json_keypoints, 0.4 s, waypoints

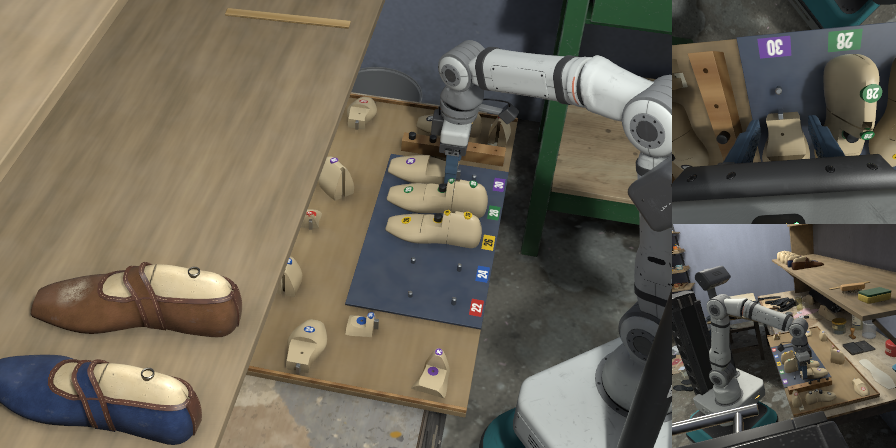R 494 149 50, 0 0 -100, -76 65 0, 58. Base. Camera -676 995 1293, 64 -33 -70, -46 -89 0
{"arm": {"points": [493.4, 149.0, 170.3, 523.5, 123.8, 50.4, 463.9, 174.1, 50.2]}, "base": [0.0, 0.0, 0.000]}

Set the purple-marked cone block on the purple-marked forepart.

{"arm": {"points": [450.7, 179.4, 234.3, 472.8, 168.9, 114.4, 429.7, 190.0, 114.2]}, "base": [-0.1, 0.0, 0.000]}
